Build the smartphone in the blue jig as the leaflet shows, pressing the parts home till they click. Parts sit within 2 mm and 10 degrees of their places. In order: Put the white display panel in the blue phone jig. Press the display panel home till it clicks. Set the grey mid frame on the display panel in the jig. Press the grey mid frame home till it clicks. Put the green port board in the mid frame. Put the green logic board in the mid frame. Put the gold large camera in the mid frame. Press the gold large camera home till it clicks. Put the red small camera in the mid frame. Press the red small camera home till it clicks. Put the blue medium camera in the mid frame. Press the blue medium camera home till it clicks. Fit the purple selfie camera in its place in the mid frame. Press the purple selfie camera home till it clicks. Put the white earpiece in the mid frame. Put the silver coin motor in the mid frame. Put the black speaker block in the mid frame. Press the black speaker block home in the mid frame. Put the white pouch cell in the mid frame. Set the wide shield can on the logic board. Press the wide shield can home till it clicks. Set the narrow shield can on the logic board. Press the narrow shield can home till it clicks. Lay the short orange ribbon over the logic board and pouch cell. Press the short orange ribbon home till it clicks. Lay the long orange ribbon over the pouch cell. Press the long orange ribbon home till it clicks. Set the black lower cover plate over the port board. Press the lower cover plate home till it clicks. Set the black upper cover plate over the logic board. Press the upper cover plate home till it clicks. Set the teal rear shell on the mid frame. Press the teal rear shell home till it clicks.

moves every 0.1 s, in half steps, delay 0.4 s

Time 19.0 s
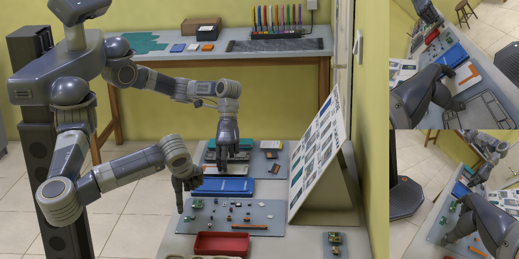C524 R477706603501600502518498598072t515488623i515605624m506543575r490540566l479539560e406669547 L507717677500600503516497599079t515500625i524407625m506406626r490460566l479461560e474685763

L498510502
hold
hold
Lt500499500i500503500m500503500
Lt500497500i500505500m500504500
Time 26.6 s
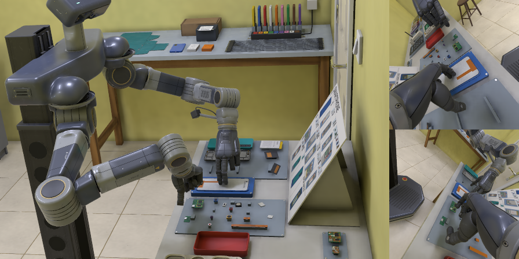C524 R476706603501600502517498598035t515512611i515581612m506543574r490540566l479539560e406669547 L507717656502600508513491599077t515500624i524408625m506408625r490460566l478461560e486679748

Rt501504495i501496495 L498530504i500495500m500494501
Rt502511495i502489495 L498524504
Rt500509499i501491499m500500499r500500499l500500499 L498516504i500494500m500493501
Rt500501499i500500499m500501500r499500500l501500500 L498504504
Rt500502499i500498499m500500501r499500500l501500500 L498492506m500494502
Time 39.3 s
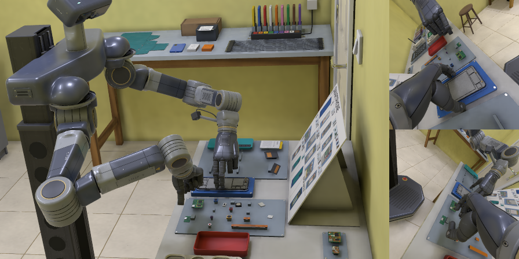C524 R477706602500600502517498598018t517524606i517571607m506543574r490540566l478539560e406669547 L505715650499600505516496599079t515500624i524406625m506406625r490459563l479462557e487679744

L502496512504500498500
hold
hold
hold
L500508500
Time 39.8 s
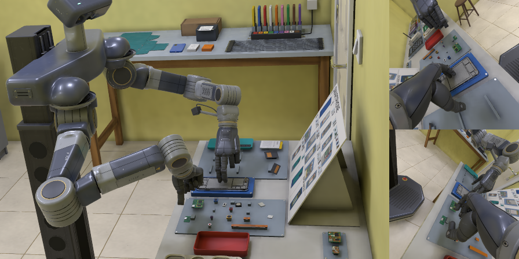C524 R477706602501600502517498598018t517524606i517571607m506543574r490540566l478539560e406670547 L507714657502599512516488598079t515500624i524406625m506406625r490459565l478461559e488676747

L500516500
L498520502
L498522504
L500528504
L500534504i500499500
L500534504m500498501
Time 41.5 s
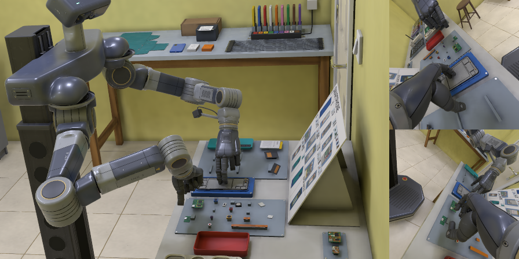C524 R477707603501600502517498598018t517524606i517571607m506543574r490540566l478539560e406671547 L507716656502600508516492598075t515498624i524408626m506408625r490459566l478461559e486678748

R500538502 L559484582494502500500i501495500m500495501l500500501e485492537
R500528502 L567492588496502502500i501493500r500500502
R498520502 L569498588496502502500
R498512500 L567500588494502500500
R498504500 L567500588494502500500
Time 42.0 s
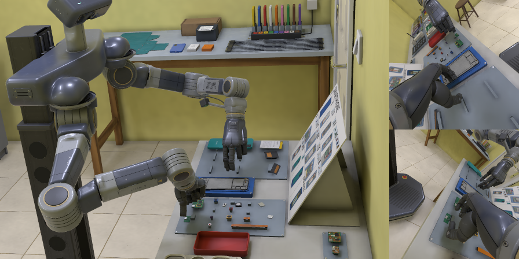C524 R478718603500600502517498598018t517524606i517571607m506543574r490540566l478539560e405676549 L516710669502600508517492598050t516483624i523417626m506418625r490459565l479461559e485674755

L567498588496502500500e506478506
L565500586496502502500e512470500
L563500582496502500500
L556500572496502500500
L538498553496502500500
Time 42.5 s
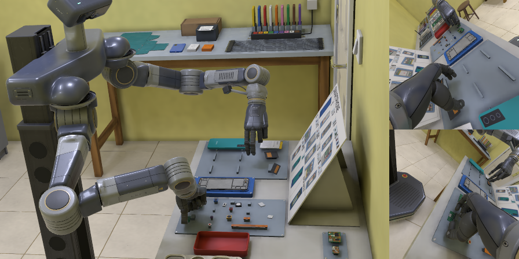C524 R478722603500600502517498598018t517524606i517571607m506543574r490540566l478539560e405677550 L536709693501600502519498598065t515493624i524413626m506413625r490459566l478461560e483672760

L523498533498502500500
L509500516
L502500504500500500500
hold
hold
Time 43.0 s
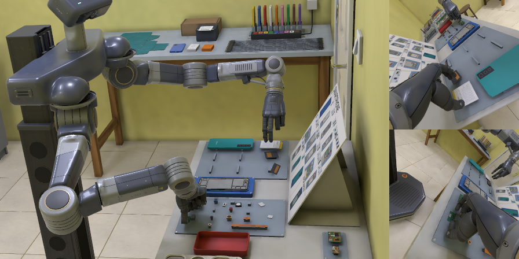C524 R478722603500600502517498598018t517524606i517571607m506543574r490540566l478539560e405677550 L550709711500600498521502598065t515493624i524413626m506413625r490459566l478461560e487666757

R498506502
R498512502
R500514500500498500500
R500512500e506496498
R498510502e504496498
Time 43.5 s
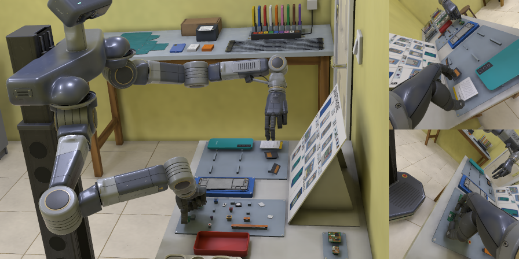C524 R478722603500600502517498598018t517524606i517571607m506543574r490540566l478539560e405678550 L551710712499600497521503598065t515493624i524413626m506413625r490459566l478461560e487666756

R498506502e502500500
Re504504502
hold
hold
Rt500504500i500496500
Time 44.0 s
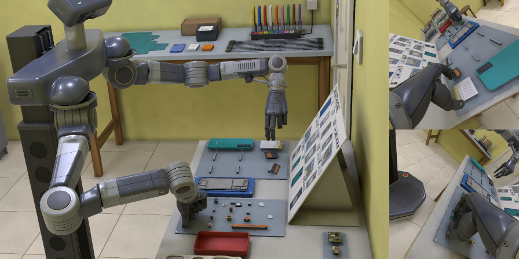C524 R478725603500600502517498599018t517524606i517571607m506543574r490540566l478539560e405678550 L551710712499600498521503598065t515493624i524413626m506413625r490459566l478461560e487666756

Rt500505500
Ri500495500
Rt500501501i500498501
Rt500499500i500498500m500500499r500500499l500500499
Rt500500499i500498499m500500497r500500497l501501498
Rt500502499i500497499l501500497
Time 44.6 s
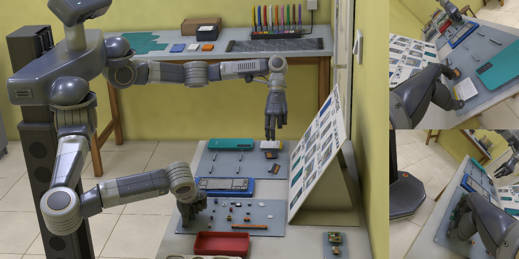C524 R478725603500600502517498599014t517527606i517568608m506543574r490540566l478539560e405678550 L551710712499600498521503598065t515493624i524413626m506413625r490459566l478461560e487666756

Rm500500497r500500497l501500497
Rm500500497r500501498l500500498
R498502500
hold
hold
R498496500
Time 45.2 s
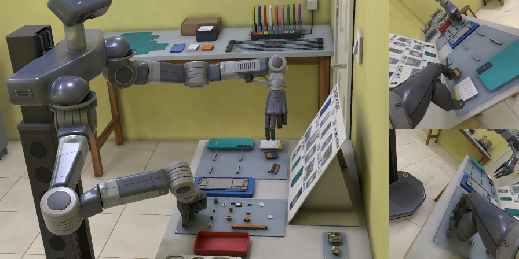C524 R478725603500600502516498599014t517526606i517567608m506543571r490540562l479539556e405678550 L551710712499600498521503598065t515493624i524413626m506413625r490459566l478461560e487666756

R498488500
R498476502
R500468506
R503468522
R511474540
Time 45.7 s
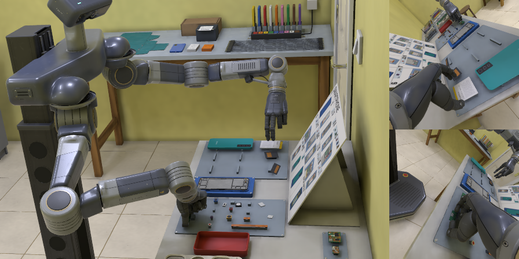C524 R478724603500600502517498599014t517526606i517567608m506543569r490541562l479539556e405678550 L551710712499600498521503598065t515493624i524413626m506413625r490459566l478461560e487666756

R518484567500498500500e554490500
R523492587
R523496599
R524498603500500500500
R525504601500498500500e589500527
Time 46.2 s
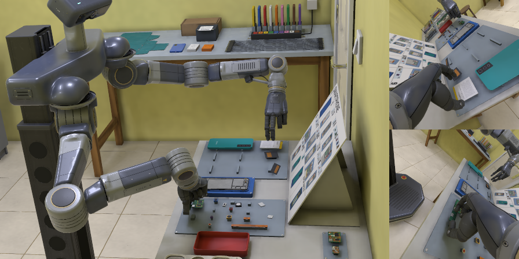C524 R480717612500600502516498599014t517526606i517567608m506543569r490541562l479539556e412675549 L551709712499600498521502598065t515493624i524413626m506413625r490459566l478461560e487666756

R525508599e587498533
R521510585e573502537
R516510567e555506534
R509508540e531506521
R501506518
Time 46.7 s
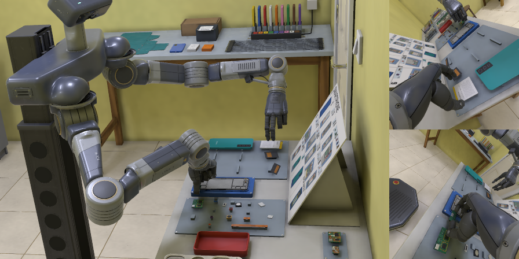C524 R488718639499600502515499599014t517526606i517567608m506543569r490541562l479539556e436675556 L551710712499600498521503598065t515493624i524413626m506413625r490459566l478461560e487666756

R500504506
hold
R498500498
R498500498
hold
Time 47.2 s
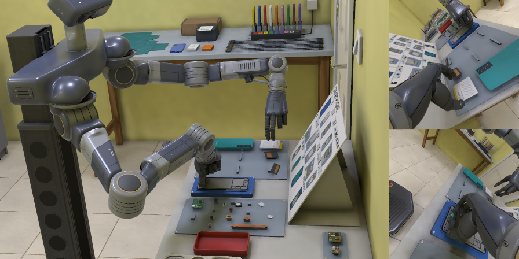C524 R490720650499600502515498599014t517526606i517567608m506543569r490541562l479539556e444676561 L551710713499600498521503598065t515493624i524413626m506413625r490459566l478461560e487666756

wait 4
R498500498500500502500
R500502498502500504500
R500504500
hold
R498502500
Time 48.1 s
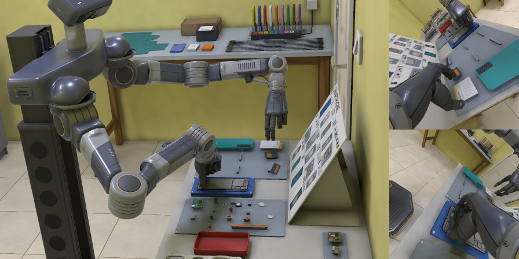C524 R490720650499600502515498599014t517526606i517567608m506543569r490541562l479539556e444677561 L551710713499600498521503598065t515493624i524413626m506413625r490459566l478461560e487666756

Rt500501499i500498499r500500499
Rt500501500i500499500
Rt500499500i500501500r500500501
Rt500497500i500502500r500500501
Ri500503500
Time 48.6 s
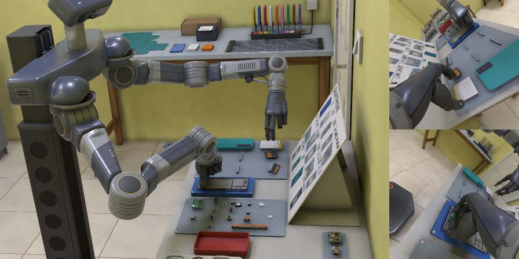C524 R490721650497600503515498599014t517526606i517567608m506543569r490541562l479539556e444677561 L551710713499600498521503598065t515493624i524413626m506413625r490459566l478461560e487666756

Rm500500502r500500502l500500502
Rm500500504
R498494500m500500504r500500502
R498488500m500500503r500500502l500500502
R498490500
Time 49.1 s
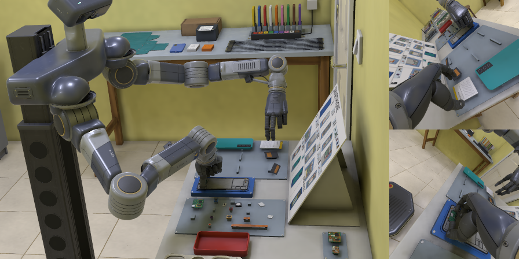C524 R490721650497600503515498599018t517524606i517569608m506543569r490541562l479539556e444677561 L551710713499600498521503598065t515493624i524413626m506413625r490459566l478461560e487666756

Rm500500501r500500502
R498498500l501500501
hold
hold
R494496488t499496500i499504499
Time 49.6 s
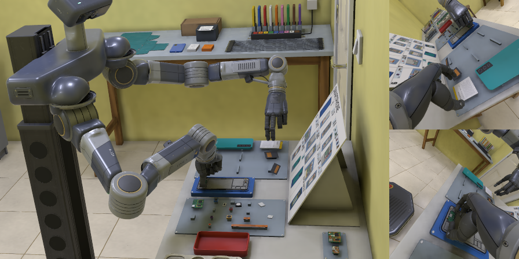C524 R491720650497600503515498599018t517523606i517570608m506543574r490541566l478539559e444677561 L551710713499600498521503598065t515493624i524413626m506413625r490459566l478461560e487666756

R493492474t498491502i498510501
R490488452498500498500
R486488433e453490468
R483494419500500498500e439492468
R483502415500500498500e435498472
R485506421498500498500
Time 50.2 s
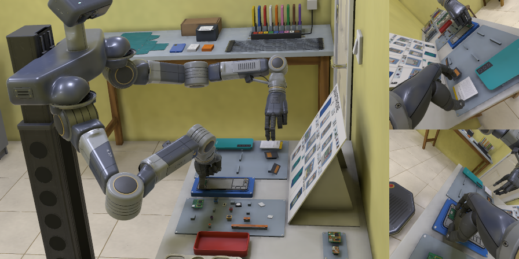C524 R489718644498600502515498599030t515516608i516578609m506543574r490541566l479539560e440676558 L551710713499600497521503598065t515493624i524413626m506413625r490459566l478461560e487666756

R488508436
R491508460
R495506480
hold
R498500500
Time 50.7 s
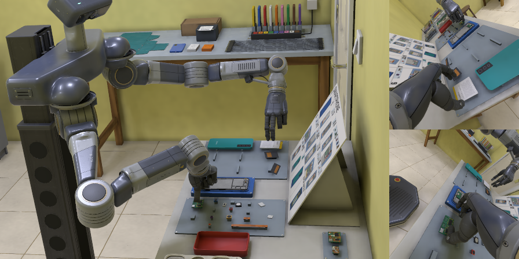C524 R486718623500600502515498599032t515514608i515580609m506543574r490541566l479539560e423676551 L551710712499600498521503598065t515493624i524413626m506413625r490459566l478461560e487666756

hold
R498500500
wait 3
R498508502
R498516502500498498500
R498516502
R498512500
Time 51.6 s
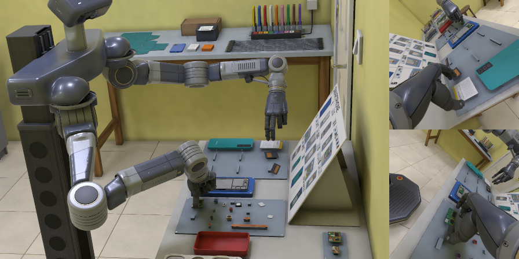C524 R485720620500600501515499599032t515514608i515580609m506543574r490541566l479539560e421676551 L551710712499600498521503598065t515493624i524413626m506413625r490459566l478461560e487666756

hold
hold
Rt501504498i501495498
Rt501505498
Ri501495499
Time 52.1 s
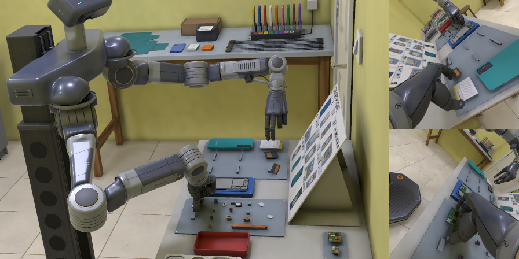C524 R485723620501600501514498599032t515514608i515580609m506543574r490541566l479539560e420678552 L551710712499600498521503598065t515493624i524413626m506413625r490459566l478461560e487666756

Rt501505499i501495500
Rt500502500i500500501
Ri500498499m500500499r500500499l500500499
Rm500500497r500500497l500500497
Rt500502499i500497499
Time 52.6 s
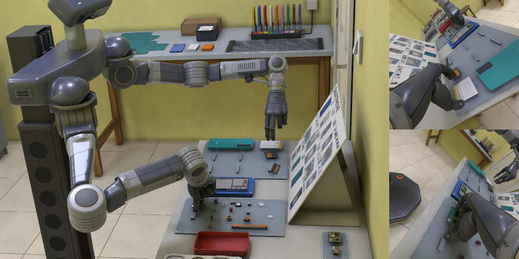C524 R485723620501600501514498599026t516518607i516575608m506543574r490541566l479539560e420678552 L551710712499600498521503598065t515493624i524413626m506413625r490459566l478461560e487666756

Rm500500497r500500497l500500497
hold
Rm500500498r500501498l500501499
hold
R498494500
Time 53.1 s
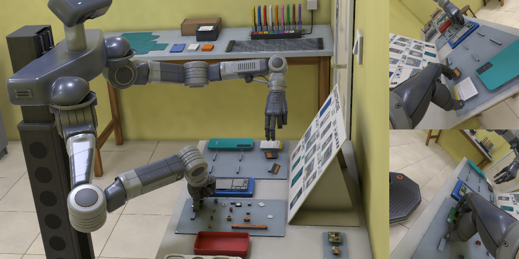C524 R485723620501600501514499599026t516519607i516575608m506543571r490541564l479539557e420678552 L551710712499600498521503598065t515493624i524413626m506413625r490459566l478461560e487666756

R500488502
R502478504
R508472508e520480497
R523476521
R539482533
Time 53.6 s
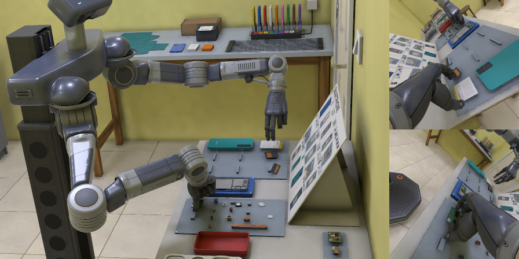C524 R485722620501600501514498599026t516519607i516575608m506543569r490542561l478540555e421678552 L551710712499600498521503598065t515493624i524413626m506413625r490459566l478461560e487666756

R554488546
R564494554
R566500558e585488539
R566500558498502498500
R564504556
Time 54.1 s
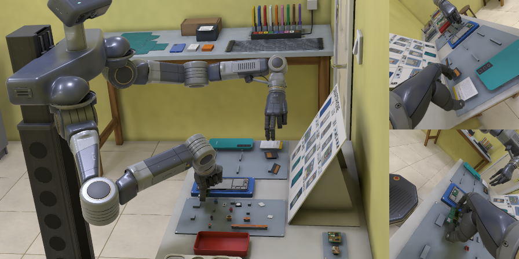C524 R494716627500600501514499599026t516519607i516575608m506543569r490542561l478540555e433674554 L551710712499600498521502598065t515493624i524413626m506413625r490459566l478461560e487666756

R560508552
R547510540
R531510527
R514510512
R502506504
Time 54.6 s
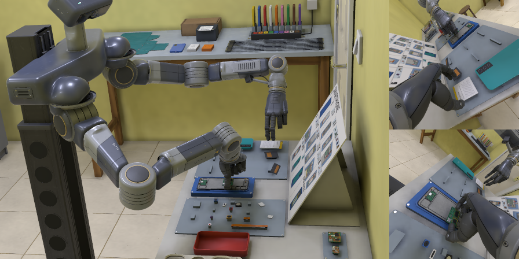C524 R512718643500600500515500599026t516519607i516575608m506543569r490542561l478540555e454672566 L551710713499600498521503598065t515493624i524413626m506413625r490459566l478461560e487666756

R498504500
hold
hold
hold
hold
